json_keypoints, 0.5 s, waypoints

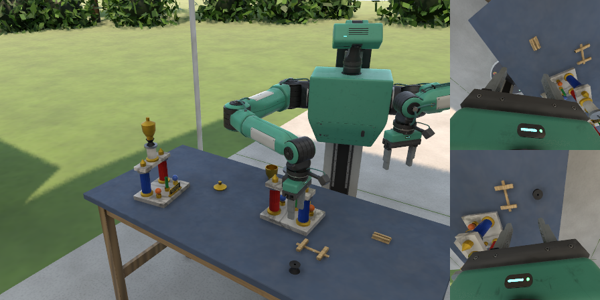R 708 -115 190, -1 0 -100, 96 -28 -1, 56. L 462 184 272, 0 0 -100, 53 -85 0, 78. Base. Camera 1739 16 869, -86 -30 -42, -32 95 -3
{"right": {"points": [708.8, -114.7, 309.7, 670.9, -104.2, 190.0, 744.2, -125.7, 189.3]}, "left": {"points": [461.9, 183.6, 392.4, 487.8, 142.5, 272.3, 435.7, 224.9, 272.4]}, "base": [0.0, 0.0, 0.000]}

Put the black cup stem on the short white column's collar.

{"right": {"points": [766.2, -101.0, 169.8, 729.8, -90.7, 49.7, 803.5, -110.9, 49.9]}, "left": {"points": [462.1, 184.1, 392.1, 487.9, 142.9, 272.1, 435.9, 225.3, 272.2]}, "base": [0.0, -0.2, 0.000]}
